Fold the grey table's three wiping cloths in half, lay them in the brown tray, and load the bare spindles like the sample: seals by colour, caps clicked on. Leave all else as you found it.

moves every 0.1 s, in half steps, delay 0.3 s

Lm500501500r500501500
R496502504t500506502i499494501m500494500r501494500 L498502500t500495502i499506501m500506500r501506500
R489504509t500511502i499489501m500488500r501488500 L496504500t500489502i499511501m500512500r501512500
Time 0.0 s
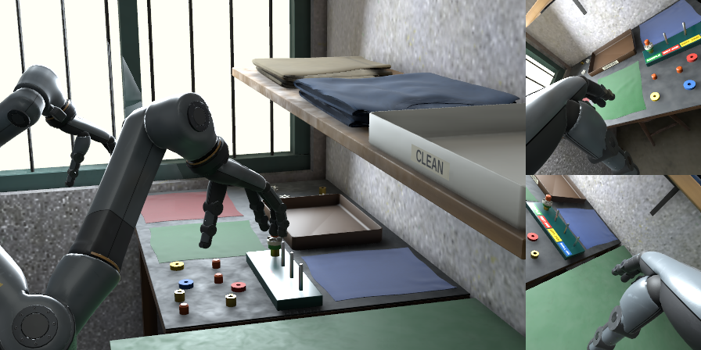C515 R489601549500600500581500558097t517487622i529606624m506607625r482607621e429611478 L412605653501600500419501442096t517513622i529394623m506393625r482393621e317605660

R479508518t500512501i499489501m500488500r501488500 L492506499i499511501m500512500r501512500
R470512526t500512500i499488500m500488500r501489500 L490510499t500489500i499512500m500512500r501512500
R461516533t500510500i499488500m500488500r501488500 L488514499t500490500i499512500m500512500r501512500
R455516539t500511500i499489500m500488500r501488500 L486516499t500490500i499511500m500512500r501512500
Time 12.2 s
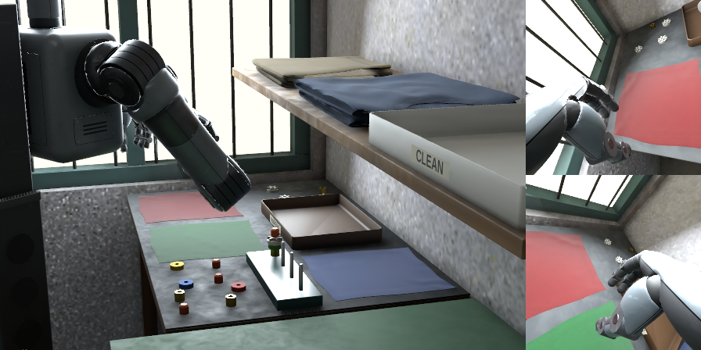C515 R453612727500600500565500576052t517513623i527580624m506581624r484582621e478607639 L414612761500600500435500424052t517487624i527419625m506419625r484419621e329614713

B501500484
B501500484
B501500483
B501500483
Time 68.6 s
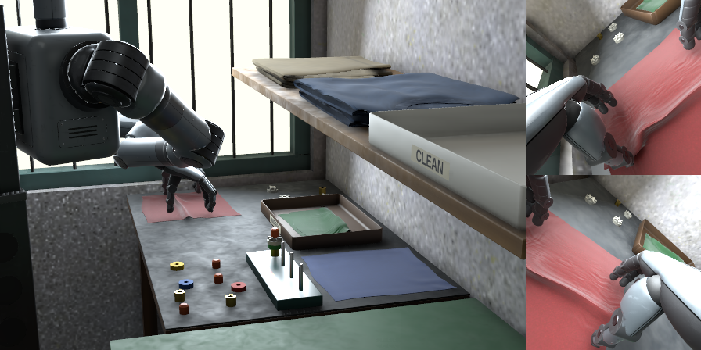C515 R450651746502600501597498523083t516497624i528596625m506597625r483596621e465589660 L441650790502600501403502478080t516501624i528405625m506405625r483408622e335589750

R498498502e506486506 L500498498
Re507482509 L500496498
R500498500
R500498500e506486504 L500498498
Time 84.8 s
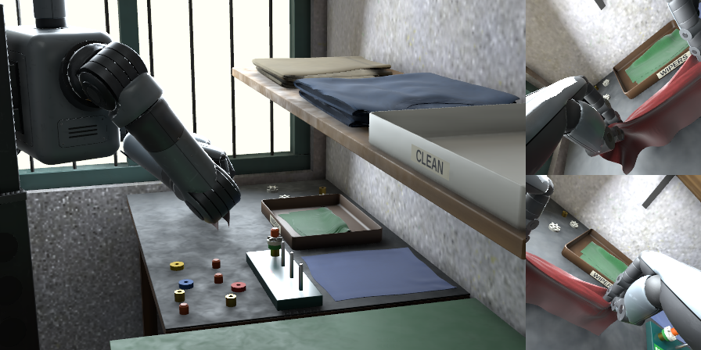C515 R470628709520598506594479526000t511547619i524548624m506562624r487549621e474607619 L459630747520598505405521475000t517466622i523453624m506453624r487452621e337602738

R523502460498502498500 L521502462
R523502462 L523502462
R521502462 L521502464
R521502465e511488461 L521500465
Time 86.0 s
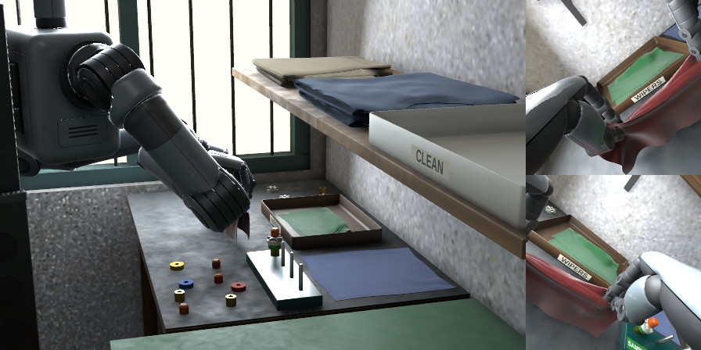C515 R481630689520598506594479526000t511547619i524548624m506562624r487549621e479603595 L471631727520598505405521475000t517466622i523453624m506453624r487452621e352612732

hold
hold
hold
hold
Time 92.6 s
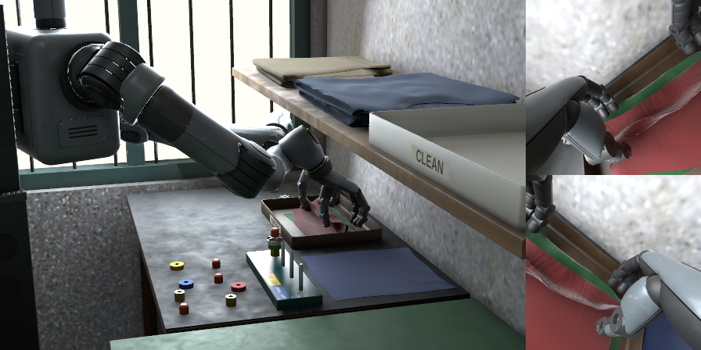C515 R544647705501600499597500526053t517512624i527581625m506581624r484581621e490592612 L532647744500600500404500473053t517488624i527419624m506419624r484419621e419592733

R508480499 L508480505500500500500
R506478498 L506478504
R504476500 L504476502
R504476500 L502476500
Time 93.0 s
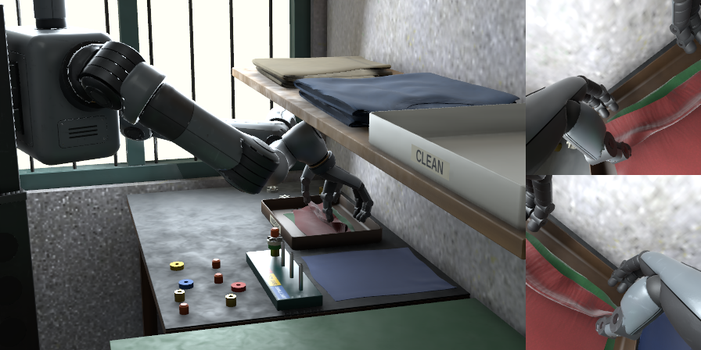C515 R546644705500600499597500526053t517512624i527581625m506581624r484581621e492590612 L534644745500600501404500473053t517488624i527419624m506419624r484419621e421590733

R502478500 L502480502
R500482500 L502482500
R500486500 L500486500
R500490500 L498490500
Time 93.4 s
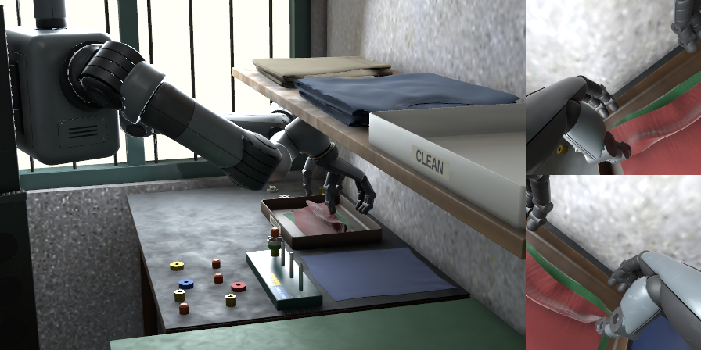C515 R547639705500600499597500526053t517512624i527581625m506581624r484581621e493588612 L535639746500600501404500473053t517488624i527419624m506419624r484419621e422588734

hold
R500498500
hold
hold
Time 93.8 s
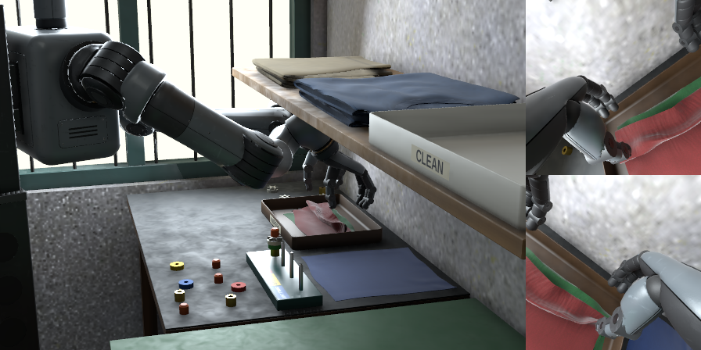C515 R547636705500600499597500526053t517512624i527581625m506581624r484581621e494587612 L535636746500600501404500473053t517488624i527419624m506419624r484419621e422588734

R496502500i500499500m500499500r500496500 L496502498t500495499i500505500m500504500r500504500
R492506497t501512499i500493499m500497500 L492506495t500487499i499507500m500503500
R486510497t500502500i500498500m500498500r500498500 L488510493t500497500i500502500m500501500r500502500
R482514497t500509499i500495500m500497500r500498500 L485512493t500492499i500504500m500502500r500501500
R480518496t502524495i499486498m500491499 L481516490500502500500t500504500i500499500
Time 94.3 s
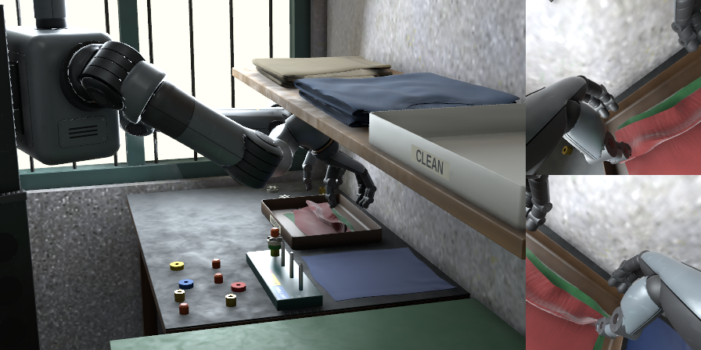C515 R547636705500600499597500526053t517512624i527581625m506581624r484581621e494587612 L535636746500600501404500473051t517487624i527420624m506419624r484420621e422588734

R478520496502500500500t500499500i500499500m500498500 L479520488498502500500t500503500
R480520498 L481522488
R482522497t499485502 L483522491
R486526499 L487524493
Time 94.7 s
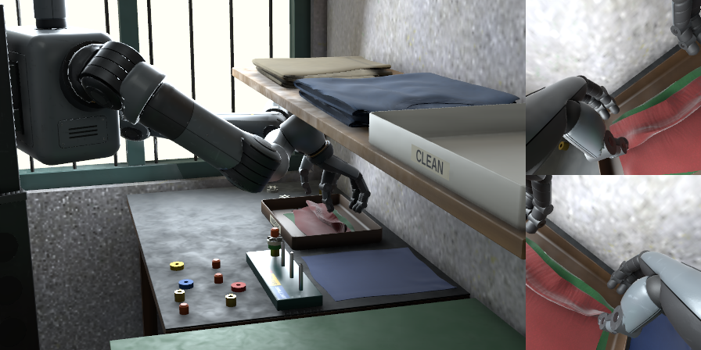C515 R543640704500600499597500526026t518530622i526570624m506574624r485577621e492590610 L532639744500600501403500474040t517480623i526424624m506423624r485422621e417593735

R490528499 L490524495
R494528500i500501500 L492524495
R496524500 L494522498
R496518500 L498516498
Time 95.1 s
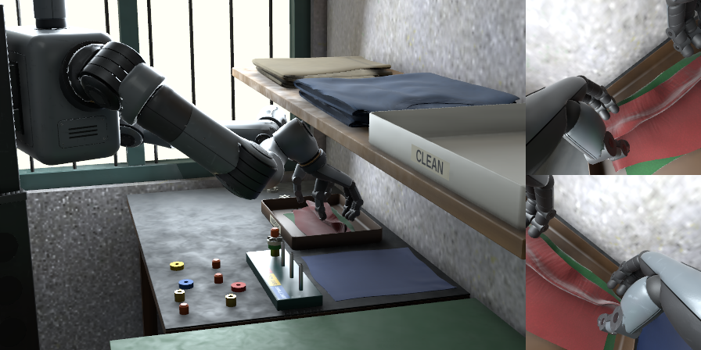C515 R539645704500600501596500526043t517517623i526576625m506576624r485577621e490592609 L528645742500600500403500474044t517483623i526423624m506423624r485423621e414596735

R498514500 L498512500
hold
hold
hold
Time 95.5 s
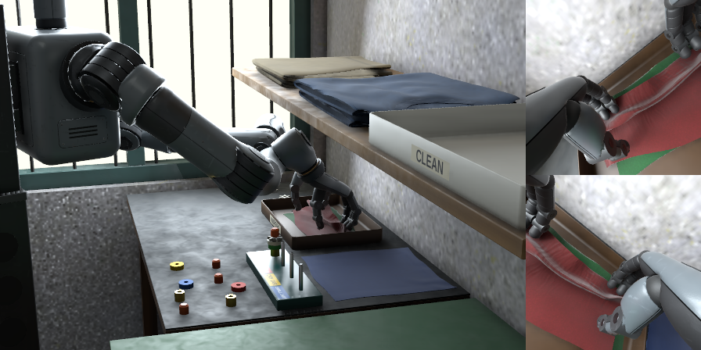C515 R539649703499600501596500526044t517517623i526577625m506576624r485577621e489594609 L527649742500600500403500475044t517483623i526423624m506423624r485423621e413597734

Rt500502500i500498500m500499500r500498499 Lt500499500i500501500m500501500r500502500
Rt500505500i500495500m500496500r501494499 Lt500495500i500504500m500505500r501506500
hold
Rt500504500i500495500m500496500r500495500 Li500504500m500504500r501506499
Rt500504500i500495500m500496500r500496500 Lt500497500i500504500m500504500r501506500
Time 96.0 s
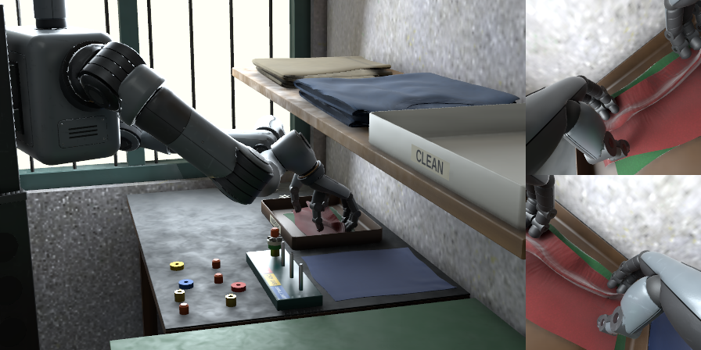C515 R539650703499600500596500526043t517517623i526576625m506576624r485576621e489594609 L527649742500600500403500474043t517483623i526423624m506424624r485423621e413597734

Ri500495500m500496500r500496500 Lt500497500i500504500m500504500r501506500
Rt500503500i500495500m500496500r500496500 Lt500497500i500504500m500504500r500505500
Rt500504500i500495500m500496500r500496500 Lt500497500i500504500m500504500r501506500
Rt500504500i500495500m500496500r500496500 Lt500496500i500504500m500504500r501506500
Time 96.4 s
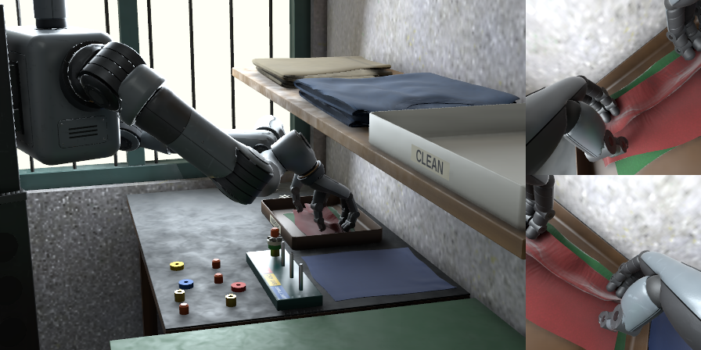C515 R539650703499600500596500526030t517523623i525569625m506570624r485569621e489594609 L527649742500600500403500474031t517478623i526429624m506430624r486432621e413597734

Rt500504500i500495500m500496500r500496500 Li500504500m500504500r500505500
Rt500504500i500495500m500496500r500496500 Lt500496500i500504500m500504500r501506500
Rt500504500i500495500m500496500r500496500 Lt500496500i500504500m500504500r501506500
Rt500504500i500495500m500496500r500496500 Lt500496500i500504500m500504500r501506500
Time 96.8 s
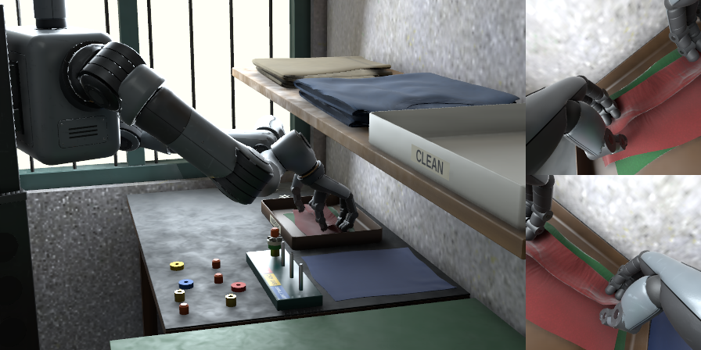C515 R539650703499600500596500526021t517527623i525563625m506565624r486564621e489594609 L527649742500600500403500474023t517474623i525434624m506435624r486439621e413597734

Rt500504500i500495500m500496500r500496500 Lt500496500i500504500m500505500r501506500
Rt500504500i499495500m500496500r500496500 Lt500496500i500504500m500505500r501506500
Rt500504500i499494500m500496500r500496500 Lt500496500i500504500m500505500r501506499
Rt500504500i499494500m500496500r500496500 Lt500496500i500504500m500505500
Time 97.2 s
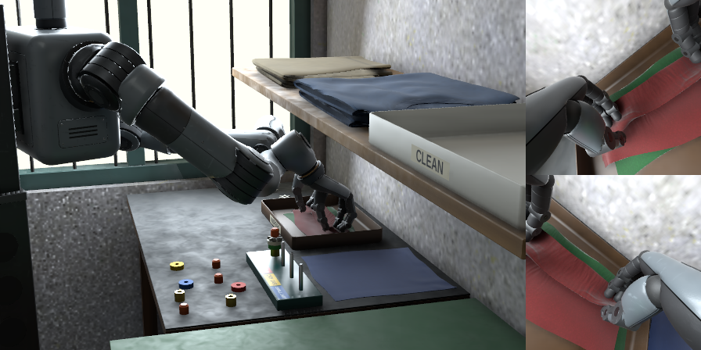C515 R539650703499600500596500526011t517532624i524557625m506561624r486559621e489594609 L527649742500600500403500474014t517469623i525439624m506440624r487446621e413597734

Rt500504500i499494499m500496500r500496500 Lt500496500i500504500m500505500
Rt500505500m500495500r500496500 Lt500496500i500504500m500505500r500501500
Rt500505500i500496499m500495500r500495500 Lt500496500i500505500m500505500
Rt500506500m500495500r500495500 Lt500495500i500505500m500505500
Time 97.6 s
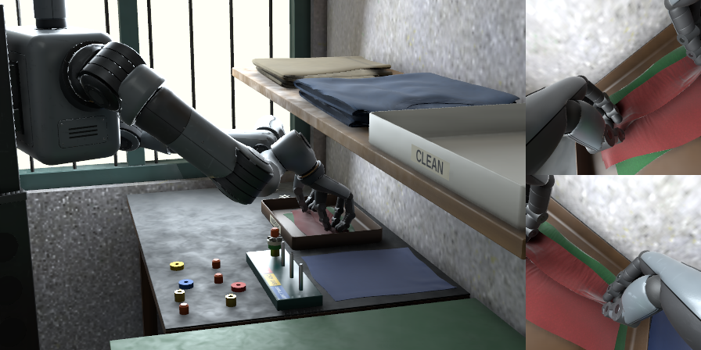C515 R539650703499600500596500526002t517536624i524551625m506556624r487554621e489594609 L527649742500600500403500474004t517465623i524443625m506446625r487452621e413597734

Rt500505500m500494500r500496500 Li500505500m500504500
Rt501509498i500496499m500497499 Lt500495500i500505499
Rt503529488i499485493m500491495 Lt500494500
Rt507546475i498475487m500486492 Lt500493500
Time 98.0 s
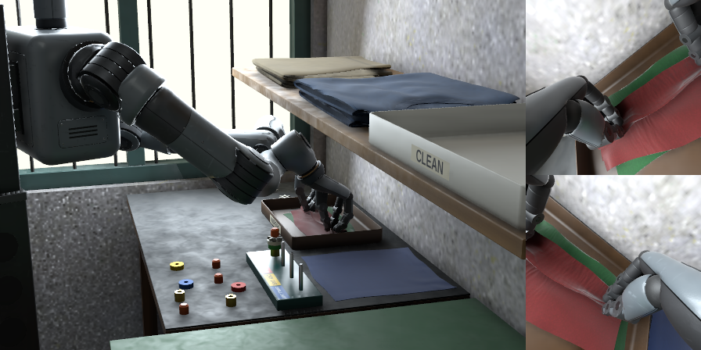C515 R539650703499600500596500526000t516536625i524550625m506552625r487549621e489594609 L527649742500600500403500474000t517461624i524448625m506451625r487452621e413597734

Rt509552467i498471483m500482490 Lt501492497i500505498m500503498
Rt509548468m500483490 Lt503473487i499516493m500508495
Rt510546469 Lt507458475i498526487m500514492
Lt509453468i498530483m500515490
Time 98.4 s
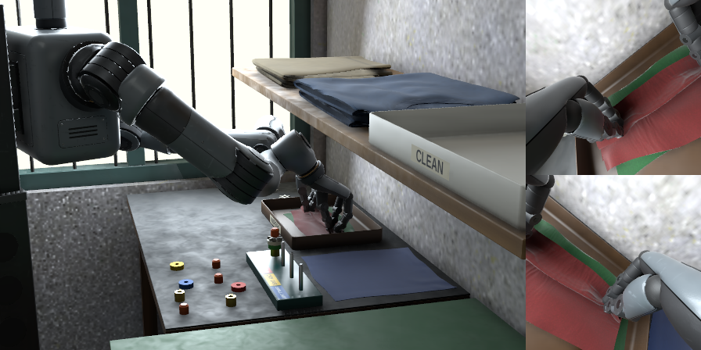C515 R538650704500600500596500526000t515542624i523544623m506553626r487548621e489594609 L527649742500600499403500475000t517459625i524448625m506451625r487452621e413597734

Rt511545470 Lt509456470m500515491
hold
hold
hold
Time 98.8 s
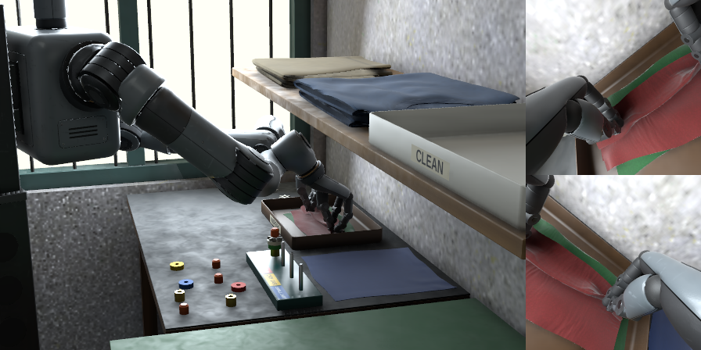C515 R539650704499600500596500526000t514543623i523544623m506554626r487548621e489594609 L527649742500600500403500474000t515453622i524449625m506452625r487452621e413597734

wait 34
R500498500e504494500 L500498498
R498496500 L500494498
R498492500 L498490498
R498488500498502498500 L498488500
R500486500 L498484500
R498484502 L498482500
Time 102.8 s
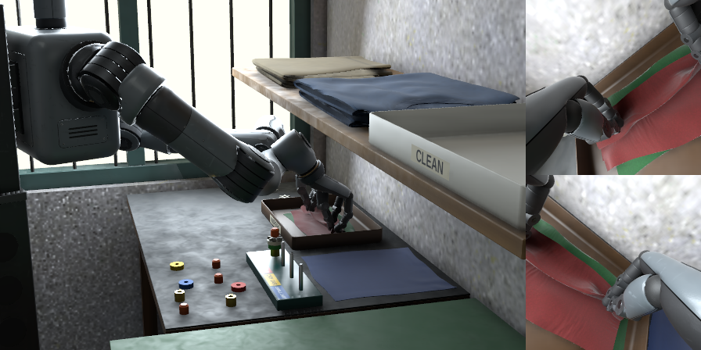C515 R538649703499600501596500526000t514543623i523544623m506554626r487548621e490593609 L527649741500600500403500475000t515453622i524449625m506452625r487452621e413597734

R498484502 L498482500502498500500
R498484500 L498484498
R500486500 L500484498t501505501i500499500m500497500r500496500
R500488500 L500486498m500496500
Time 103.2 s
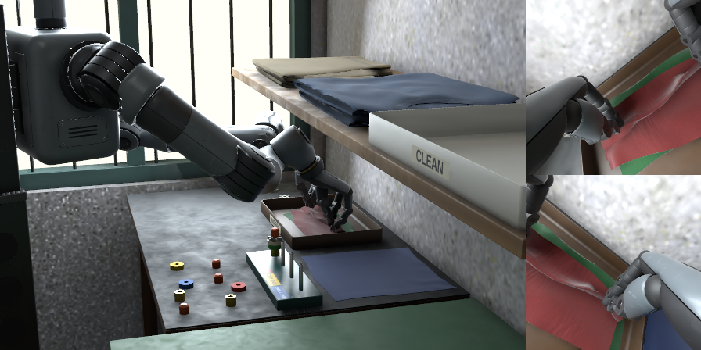C515 R538647703500600500597500526000t514543623i523544623m506554626r487548621e490593608 L527646741500600499403500475000t515453622i524449625m506452625r487452621e413597735

R498490500 L500490500t500505500i500499500
R498494500 L498494500t500493497i500505498m500500499
R500496502 Lt501486494i499508496m500503498
L500498498t501492497i500505498m500502499
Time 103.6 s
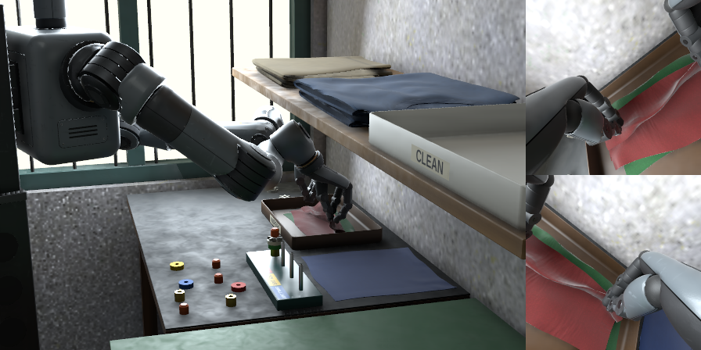C515 R538644703500600501597500526000t514543623i523544623m506554626r487548621e490592608 L526643741501600499403501474000t516457623i524447625m506450625r487450621e412597736

Lt501498499i500501500m500501500
Lt501499499m500501500
Lm500501500
hold
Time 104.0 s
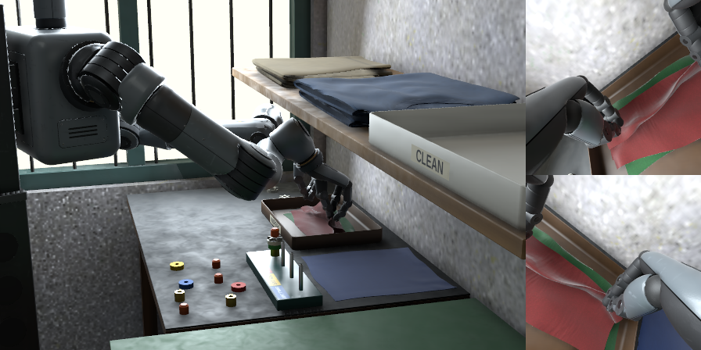C515 R538643704500600501597500526000t514543623i523544623m506554626r487548621e491592608 L526642741500600499403500474000t515456622i524448625m506448625r487448621e412597736

L500500500t500498499i500501499m500499500
R502498500 L500500502t500506501i501493501m500493501r499493501
R504496500 L500498504t500519501i502481501m500481502r499487501
R508494501 L498498506t500526501i502477501m500478501r498476500
R512492499 L497498508i502481499m500484499r498482499
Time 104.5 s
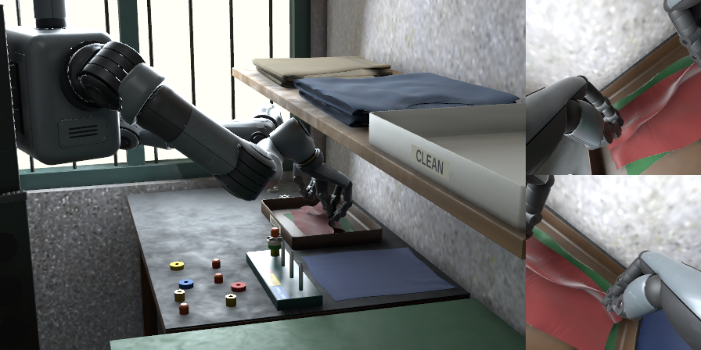C515 R538643703500600501597500526000t514543623i523544623m506554626r487548621e491592608 L526642741501600499403500474000t515458622i524448625m506448625r487448621e412597736

R514492499 L495498510t501512500m500490498r499487499
R516494501498500500500 L495498510502500502500t501504500
R516496501 L495498510t501501500
R516496503 L497498508
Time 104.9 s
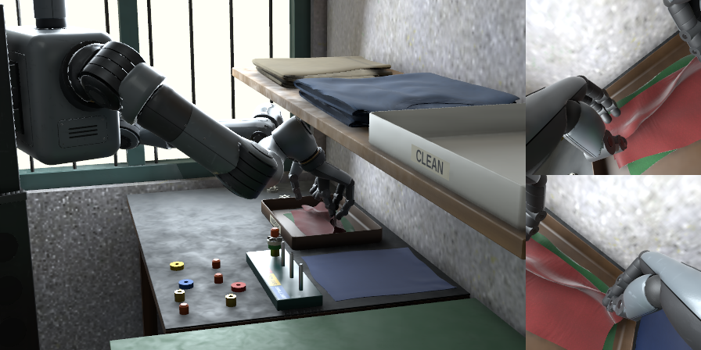C515 R540642703500600500597500525000t514543623i523544623m506554626r487548621e491591609 L526641743500600500403500474040t515482623i526425625m506426626r485426621e412596737

R518498503 L498500506t501499500i500501500
R518500503 L496500504m500501500
R516502503
R512504503
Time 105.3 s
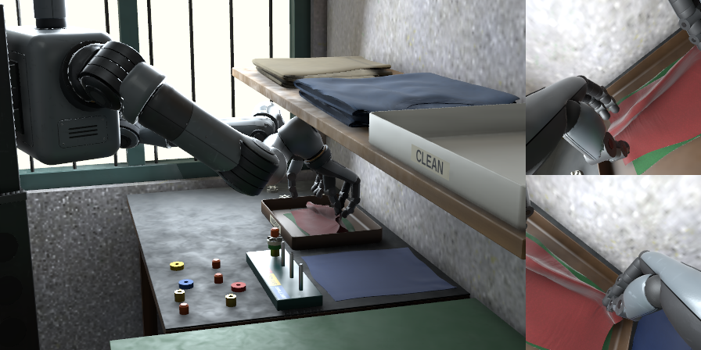C515 R543641704500600499597500525000t514543623i523544623m506554626r487548621e492590610 L525641744499600501403500474046t516484623i526422625m506423625r485423621e412596737

R510502503 L498498500
R506502500
R504500500
hold
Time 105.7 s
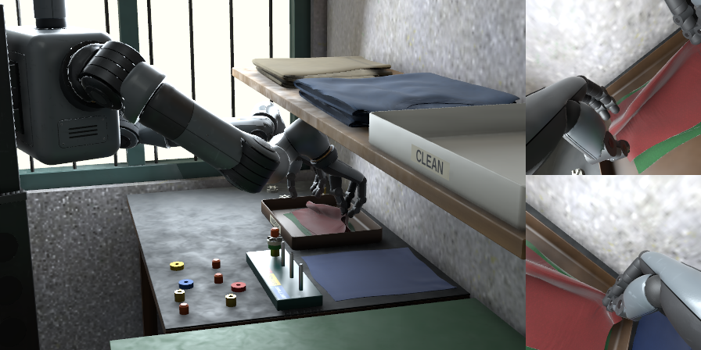C515 R547641705500600499597500525000t514543623i523544623m506554626r487548621e492589612 L525641745499600501403500474044t517484623i526423625m506423625r485423621e411596737

hold
L500500500
L502502500
L506504500
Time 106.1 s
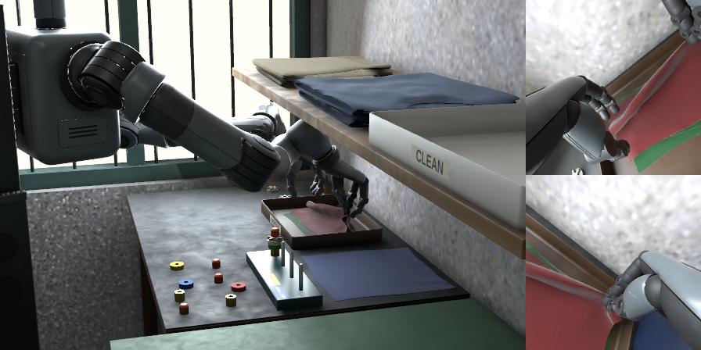C515 R548641705500600499597500526000t514543623i523544623m506554626r487548621e492589612 L524641745499600501403500474044t517484623i526423625m506423625r485423621e411596738

L510508501
L512510501
L514514501498500498500
L514516499
L510518499
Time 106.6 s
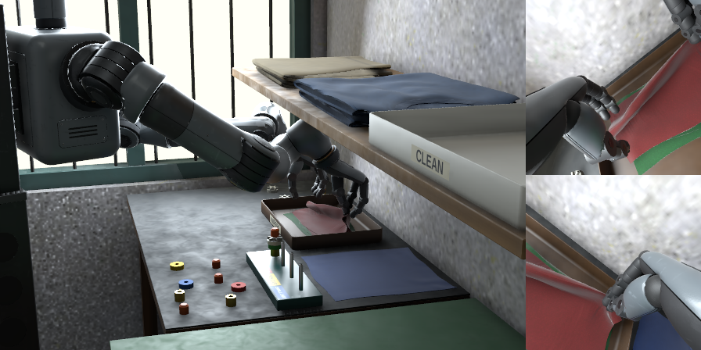C515 R548641705500600499597500526000t514543623i523544623m506554626r487548621e492589612 L526642745499600501403499474044t517484623i526423625m506423625r485423621e412596737

L508520501
L506520500
L502518498
L502512498
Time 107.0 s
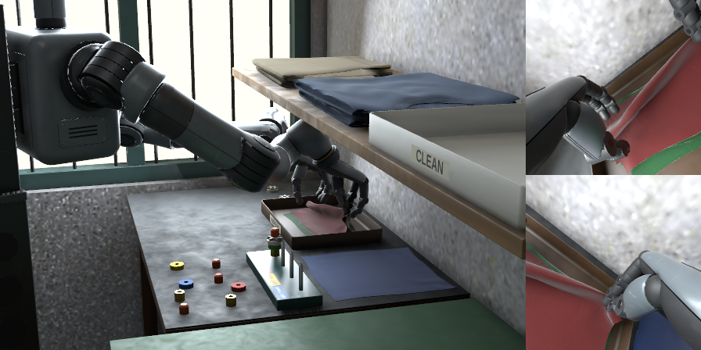C515 R548641705500600499597500526000t514543623i523544623m506554626r487548621e492589612 L529645745500600500403500474044t517484623i526423625m506423625r485423621e415595735

L500510500
hold
hold
hold
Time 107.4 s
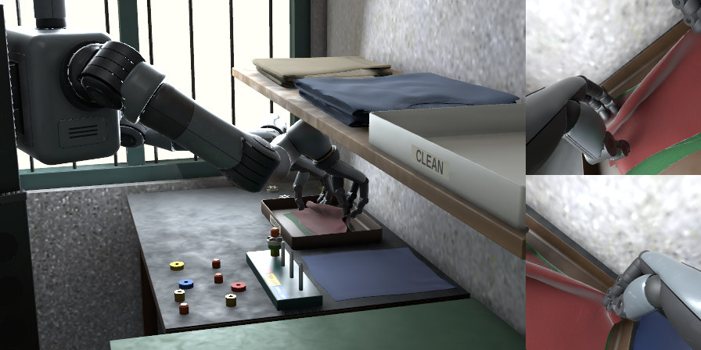C515 R548641705500600499597500526000t514543623i523544623m506554626r487548621e492589612 L529649745500600500403500474044t517484623i526423625m506423625r485423621e416595733

Lt500495500i499506500m500505500r500505500
hold
Li499506500m500505500
Lt500496500i499506500m500505500r500505500
Li499506500m500505500
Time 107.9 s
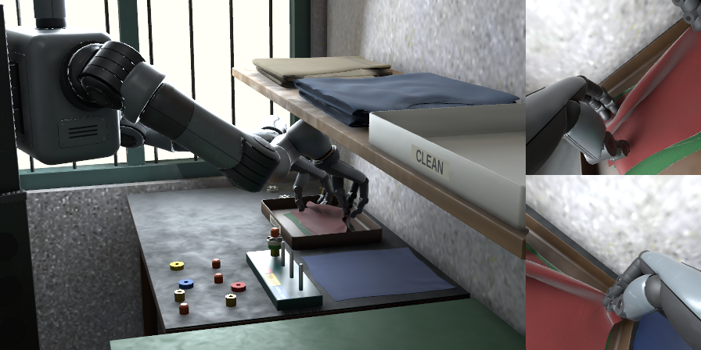C515 R548641705500600499597500526000t514543623i523544623m506554626r487548621e492589612 L529650745500600500403500474039t517482623i526426625m506426625r485425621e416595733

Lt500497500i499506500m500505500r500504500
Lt500497500i499506500m500505500r500504500
Lt500496500i499506500m500505500r500504500
Lt500496500i499507500m500505500r500504500
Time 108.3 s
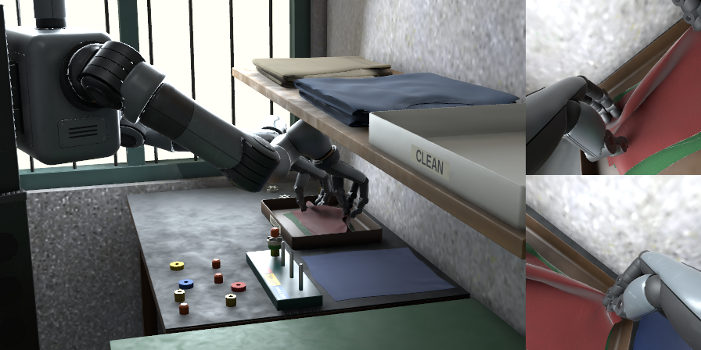C515 R548641705500600499597500526000t514543623i523544623m506554626r487548621e492589612 L529650745500600500403500474029t517477623i525432625m506431625r485430621e416595733

Lt500496500i499507499m500505500r500504500
Lt500496500i499507499m500505500r500504500
Lt500496500i499506500m500505500r500504500
Lt500496500i500505500m500506500r500504500
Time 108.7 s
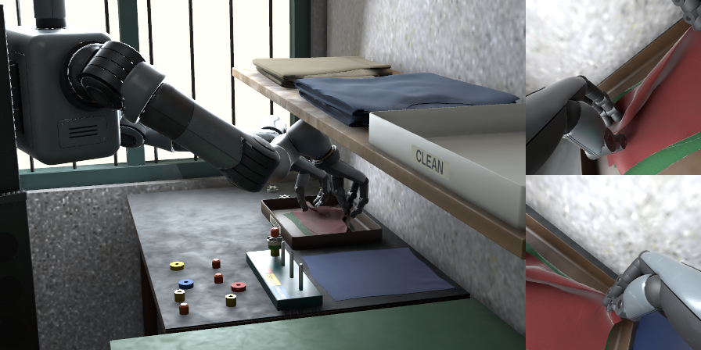C515 R548641705500600499597500526000t514543623i523544623m506554626r487548621e492589612 L529650745500600500403500474019t517474623i525440625m506437625r486435621e416595733

Lt500496500i500505500m500506500r500504500
Lt500495500i500506499m500506500r500505500
Lt500495500m500506500r500505500
Lt500495500m500506499r500505500
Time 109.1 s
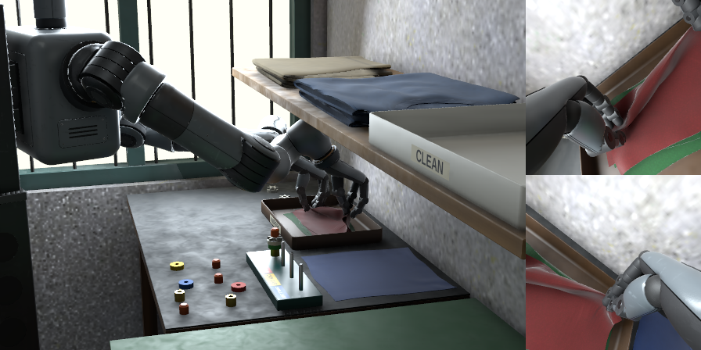C515 R548641705500600499597500526000t514543623i523544623m506554626r487548621e492589612 L529650745500600500403500474008t517469623i524447625m506443625r486440621e416595733

Lt500494500r500505500
Lt500493499r500505500
Lt501489497i500506498m500504498r501506500
Lt503471487i499517492m500510495
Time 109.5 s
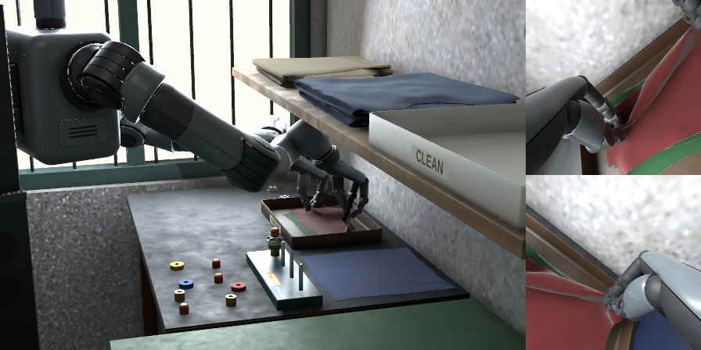C515 R548641705500600499597500526000t514543623i523544623m506554626r487548621e492589612 L529650745500600500403500474000t517466624i524450625m506451625r487446621e416595733

Lt507456474i498527485m500515491
Lt508453470i498529483m500516490
hold
hold
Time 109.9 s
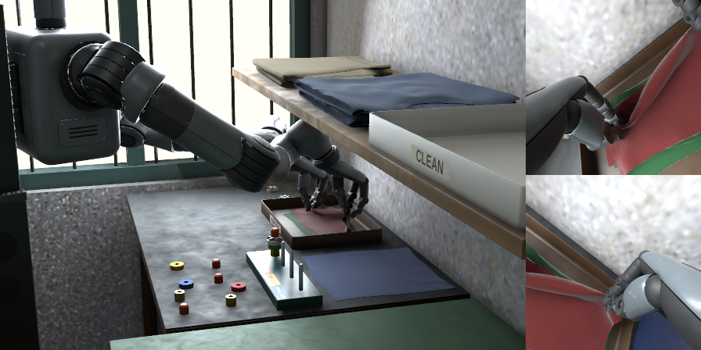C515 R548641705500600499597500526000t514543623i523544622m506554626r487548621e492589612 L529650745500600500403500474000t516463624i524450625m506451625r487452621e416595733

hold
Li498529483
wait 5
R498500498 L500498502
L502494502
R498502498 L504490502
L504488502
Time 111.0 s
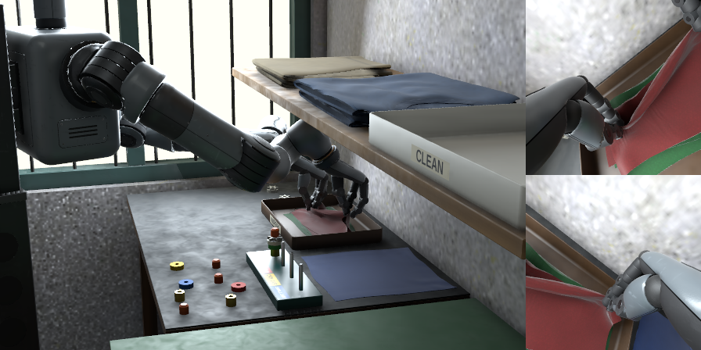C515 R548641705500600499597500526000t514543623i523544622m506554626r487548621e492589612 L529650745500600500403500474000t516462623i524450625m506451625r487453621e416595733

R496502498 L504486502
R496502498 L506484502
R496502498 L508484503
R496502498 L510488503
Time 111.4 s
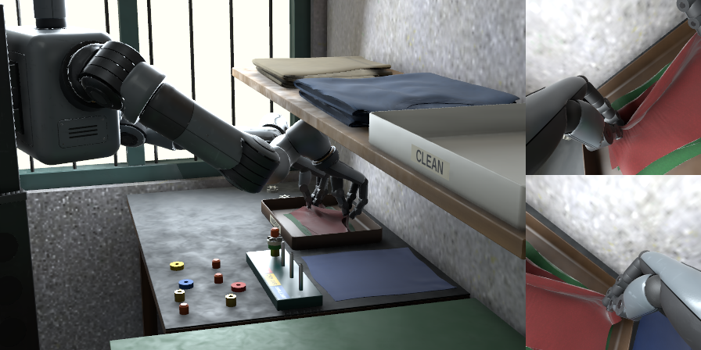C515 R547642704500600499597500526000t514543623i523544622m506554626r487548621e492590612 L530648745500600500403500474000t516462623i524450625m506451625r487453621e417594734

R494504498 L512490505
L514490505
R496502500 L514492505
R496502500e502496494 L514494503
